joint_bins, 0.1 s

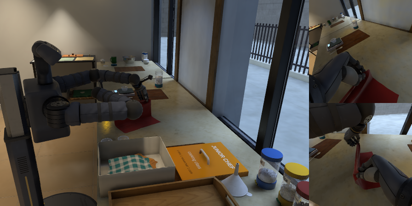R joints 89 19 -89 127 37 -86 141, 449 94 144, 18 63 -75, 96 -28 0, 0, tips 15 43 126, 23 53 126, 4 49 127, -13 47 122, -28 48 109. L joints 94 20 -91 77 50 -95 123, 697 130 135, 32 -13 -94, -47 -88 -4, 0, tips 15 -33 123, 22 -46 124, 4 -44 124, -13 -47 122, -28 -48 110. Torso joints 559. Base. Camera -43 -1274 707, 46 81 -35, 87 -49 1

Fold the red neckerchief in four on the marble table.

127 130 127 129 127 129 128 0 128 128 128 128 128 128 128 128 128 128 128 128 128 128 128 127 127 128 127 127 128 128 0 128 128 128 128 128 128 128 128 128 128 128 128 128 128 128 128 128 128 128
